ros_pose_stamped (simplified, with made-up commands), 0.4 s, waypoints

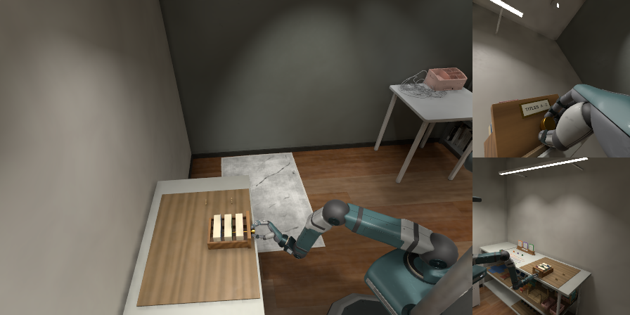R 529 477 31, 28 96 -2, 79 -22 58, 17, tips 13 30 124, 20 64 125, 2 59 126. Base. Camera -155 779 1129, 72 -25 -64, -37 -93 -5
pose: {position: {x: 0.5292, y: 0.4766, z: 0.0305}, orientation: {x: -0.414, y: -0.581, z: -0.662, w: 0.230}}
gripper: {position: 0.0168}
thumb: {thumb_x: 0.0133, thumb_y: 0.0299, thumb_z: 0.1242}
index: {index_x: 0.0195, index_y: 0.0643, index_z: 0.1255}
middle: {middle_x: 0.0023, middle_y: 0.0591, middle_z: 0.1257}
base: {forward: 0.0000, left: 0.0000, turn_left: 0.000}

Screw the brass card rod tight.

pose: {position: {x: 0.5298, y: 0.4752, z: 0.0302}, orientation: {x: -0.415, y: -0.580, z: -0.661, w: 0.233}}
gripper: {position: 0.0245}
thumb: {thumb_x: 0.0165, thumb_y: 0.0248, thumb_z: 0.1243}
index: {index_x: 0.0221, index_y: 0.0674, index_z: 0.1255}
middle: {middle_x: -0.0007, middle_y: 0.0604, middle_z: 0.1248}
